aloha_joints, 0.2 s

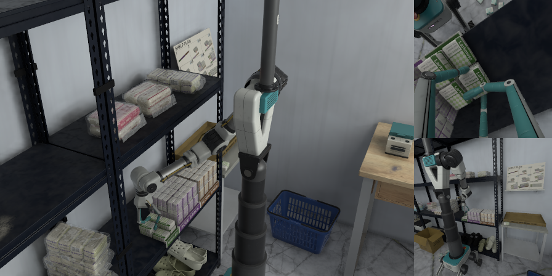R joints 34 -9 -73 55 30 -77 33, 471 148 715, 0 0 -100, 87 49 0, 68, tips 0 -41 200, -31 -18 157, -37 24 200. Torso joints 532. Base. Camera -550 1459 2117, 41 -77 -49, -88 -47 0
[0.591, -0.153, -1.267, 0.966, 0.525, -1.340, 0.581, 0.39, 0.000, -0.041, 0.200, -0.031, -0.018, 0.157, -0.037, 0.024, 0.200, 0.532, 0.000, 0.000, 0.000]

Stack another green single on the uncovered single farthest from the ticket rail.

[0.590, -0.151, -1.267, 0.965, 0.524, -1.338, 0.580, 0.30, 0.000, -0.025, 0.197, -0.031, -0.017, 0.157, -0.020, 0.001, 0.195, 0.532, 0.000, 0.000, 0.000]
